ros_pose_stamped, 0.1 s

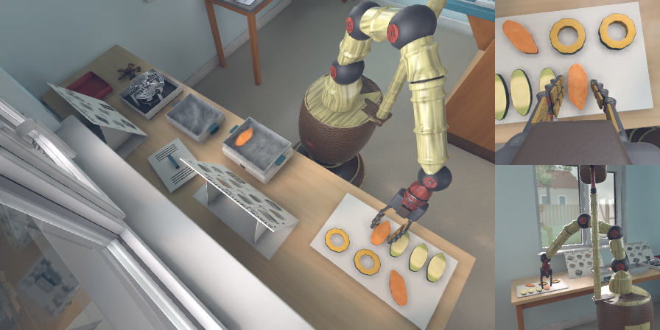R 384 514 783, 41 4 -91, 10 -100 1, 58. Base. Camera 851 485 1780, -25 -45 -86, -76 64 -11
pose: {position: {x: 0.3835, y: 0.5144, z: 0.7830}, orientation: {x: -0.977, y: -0.049, z: -0.208, w: 0.008}}
gripper: {position: 0.0581}
base: {forward: 0.0000, left: 0.0000, turn_left: 0.000}

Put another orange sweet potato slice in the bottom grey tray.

pose: {position: {x: 0.3833, y: 0.5138, z: 0.7772}, orientation: {x: -0.977, y: -0.049, z: -0.208, w: 0.009}}
